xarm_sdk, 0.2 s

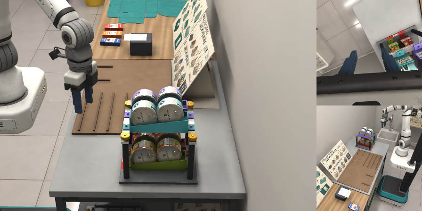R 400 -291 315, 0 -1 -100, 37 93 -1, 52. Base. Camera 616 -1439 1044, 0 84 -54, 100 0 1
arm.set_servo_cartesian([399.7, -291.4, 314.7, -179.7, 0.1, 158.4])
arm.set_gripper_position(402)
base.move(0.0, 0.0, 0.0)

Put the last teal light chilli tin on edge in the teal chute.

finish()
